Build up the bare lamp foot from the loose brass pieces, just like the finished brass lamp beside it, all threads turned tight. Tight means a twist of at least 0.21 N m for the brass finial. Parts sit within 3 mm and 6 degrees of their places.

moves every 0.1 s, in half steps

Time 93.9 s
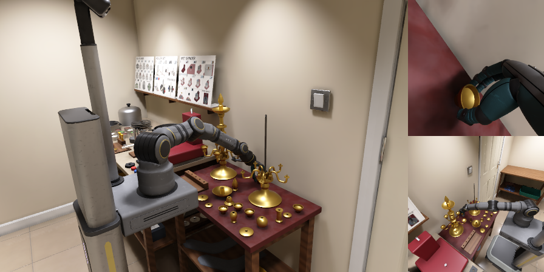C518 R563668580511598482583500555038t513513605i520563605m506564606e482581533

Rt501508499i499498500m500497499
Rt501515498i499496499m500496498
R499490498t501515498i499495499m499494498
R501476497t501515498i499492499m499492498
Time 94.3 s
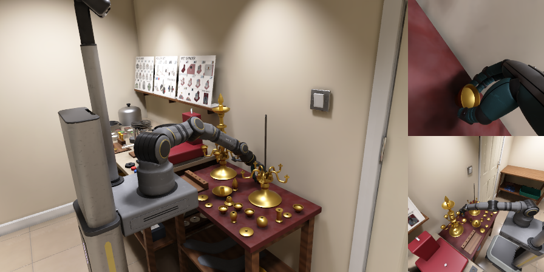C518 R563668580511598482583500555036t513515604i520563605m505564605e482581533

R502452496
R508430491500502500500m500492498
R517412478498506501500
R531402461498510501500e498434492
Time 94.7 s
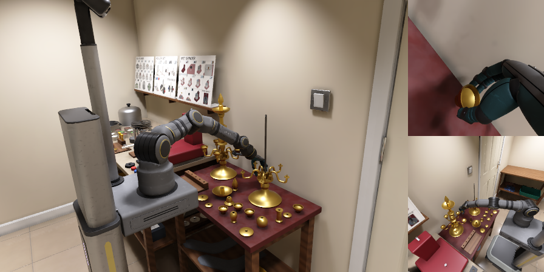C518 R565657579511598482584500554036t513514605i520563606m505563605e482572533

R544400444498516504500
R554402434498518504500
R558406429498520504500
R558406429497520502500
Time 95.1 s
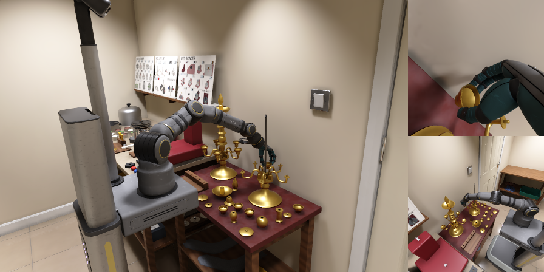C518 R572642570508598480588502547036t513514605i520563606m505563605e483561530

R556410430497522502500
R554418434497520502500
R543448447497516502500
R528486465498510501500t500515497
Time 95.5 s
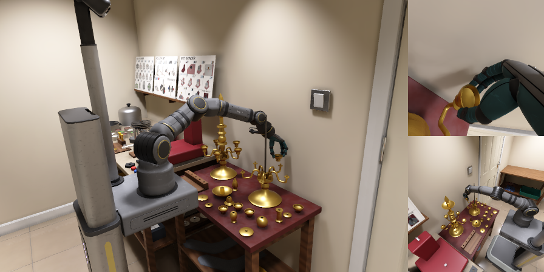C518 R582625556503597478594505534036t513514605i520563606m505563605e488557525

R513512483
R505514493
hold
hold
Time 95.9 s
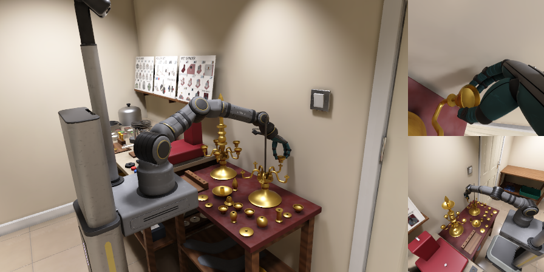C518 R584627554503597477594505532036t513515605i520563606m505563605e489558525

hold
R500502500504500502500
R503506501506500503500
R503508501
R502508499504500502500
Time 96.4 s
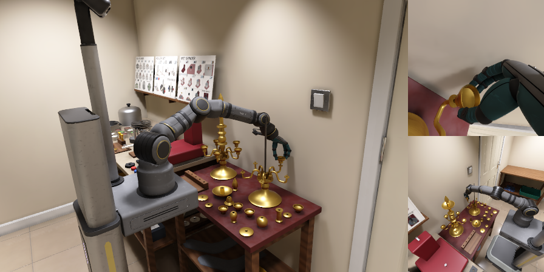C518 R584628555501598480594505532036t513515605i520563606m505563605e490558524

R500508500
R500510500
hold
hold
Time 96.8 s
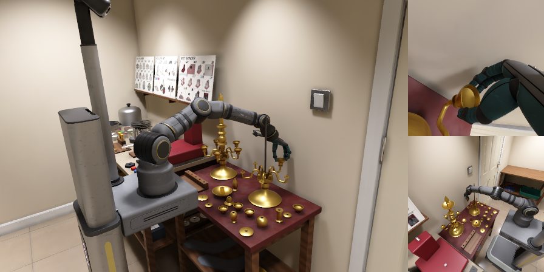C518 R584630555501598480594506533036t513515605i520563606m505563605e490559524

hold
R501504497
R501508497
R500508496
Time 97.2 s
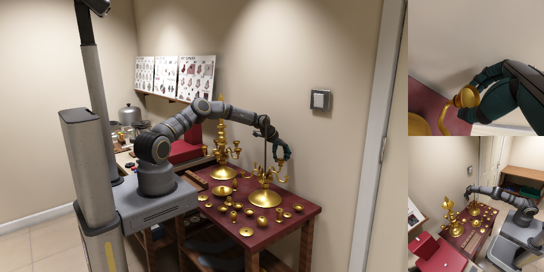C518 R584631555501598480594506533036t513515605i520563606m505563605e491560524

R501504497
hold
hold
hold
Rt500507499i500496499m500497499
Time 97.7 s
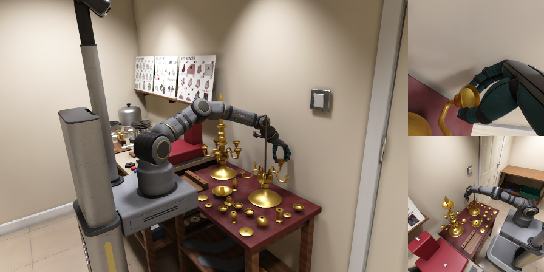C518 R584631554501598480594506533036t512514605i520563606m505563605e491560524

Rt500499500i500499500m500499500
Ri500501500m500501500
Rt500499500i500502500m500502500
Rt500499500i500503500m500503500
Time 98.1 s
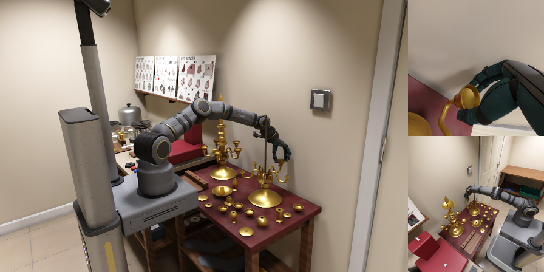C518 R584631554501598480594506533040t512512605i520564606m505565605e491560524

Rt500498500i500503500m500503500
Rt500493500i500508500m500506500
Rt500495500i500506500
hold
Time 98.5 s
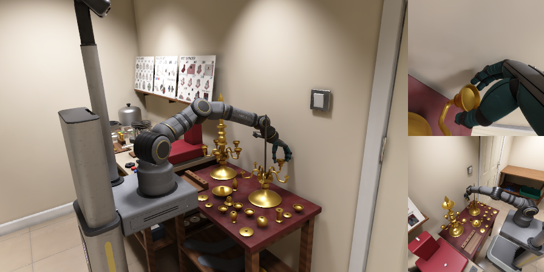C518 R584632554501598480594506533051t512507605i520571606m505571605e491560524

hold
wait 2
R499482498t500499500i500502500m500502500
R491466501
R464458514
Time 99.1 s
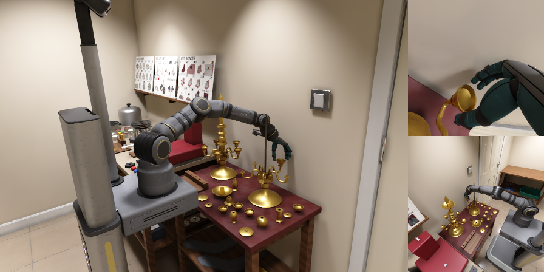C518 R584629554501598481594506533054t512506605i520573606m505572605e490558524

R435464531503496501500
R402476543504494500500
R382488543505492501500
R368496528505492501500e399436510
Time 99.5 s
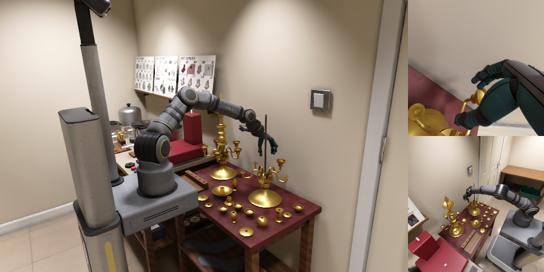C518 R566624562502599483593504536054t512506605i520573606m505573605e478548527

R363498508505492501500e400432496
R370498472505492501500e409424472
R381498440506492503500e430416448
R405500405506492503500
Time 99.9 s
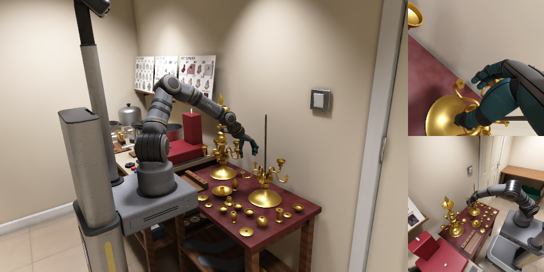C518 R543624557502599488591503541054t512506605i520573606m505573605e461534523

R430500384506492503500
R463502369505492504500
R492502368504492502500
R519502385504494502500
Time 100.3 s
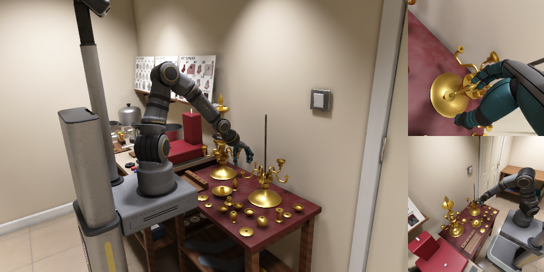C518 R536625535502600492589502546054t512506605i520573606m505573605e463521505

R534500408503496501500
R542500425503496501500
R547506433501496502500
R560516437504496502500
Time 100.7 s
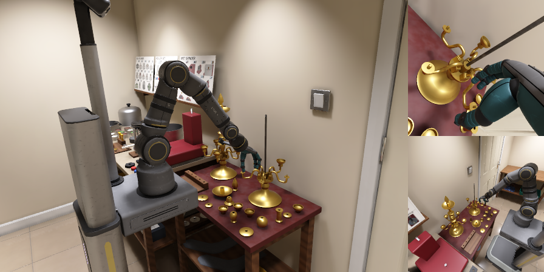C518 R543625521502600493587502549054t512506605i520573606m505573605e472519489

R571526443504496502500
R585538448505496501500
R599552456505496501500
R612568465505496501500
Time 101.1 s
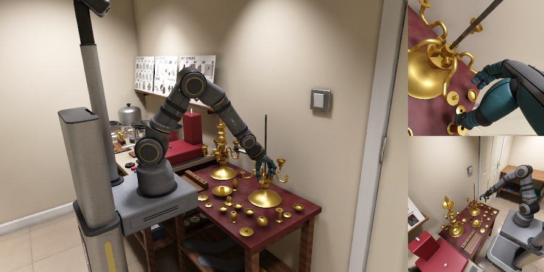C518 R559633513500600496586502551054t512506605i520573606m505573605e488525478

R616578476505496501500
R616584488504494500500
R614586496504496500500
R607586500503496498500
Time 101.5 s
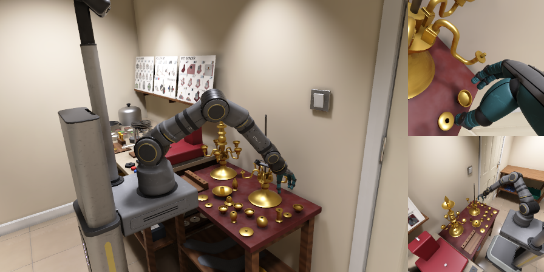C518 R579647510499600498584501554054t512506605i520573606m505573605e505544471

R597586499503496498500
R573580502
R544568500
R520548502
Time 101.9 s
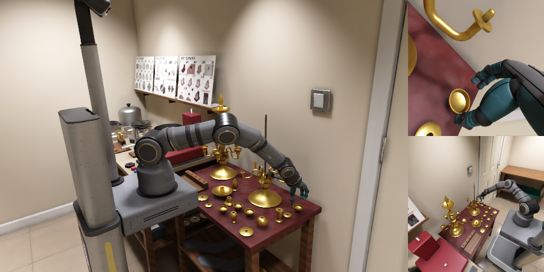C518 R591661510500600500583500555054t512506605i520573606m505573605e513564471

R505526501
hold
R498502501500500500500
hold
hold
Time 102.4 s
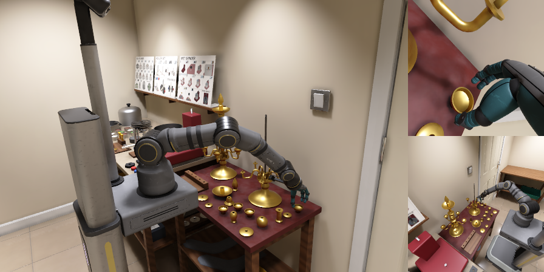C518 R592663510500600500583500555054t512506605i520573606m505573605e514568472

R500508500
R500518500
R500526500
R499524503
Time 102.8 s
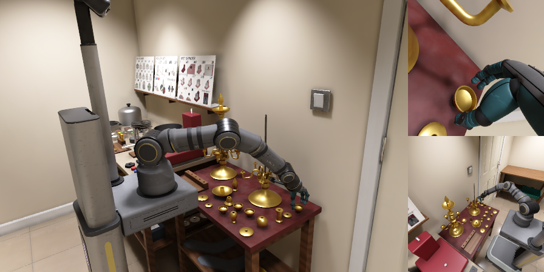C518 R592666510500600500583500555054t512506605i520573606m505573605e514570472

R498516501
hold
hold
hold
hold
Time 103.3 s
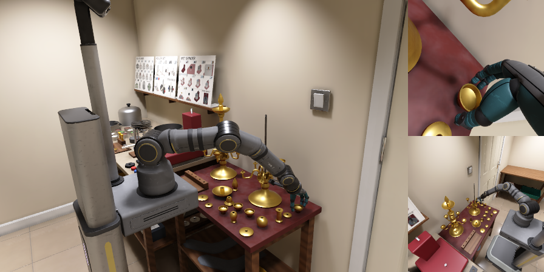C518 R592668510500600500583500555054t512506605i520573606m505573605e515571472

hold
R501498502
hold
hold
R500500500
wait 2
Rt500504500i500497500m500495500
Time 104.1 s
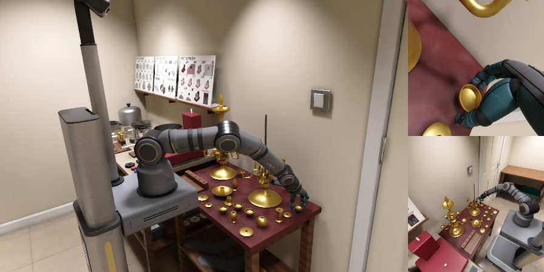C518 R592668511500600500583500555054t512506605i520573606m505573605e515571472

hold
Rt500504500i500497500m500495500
Rt500504500i500496500m500495500
Rt500504500m500495500
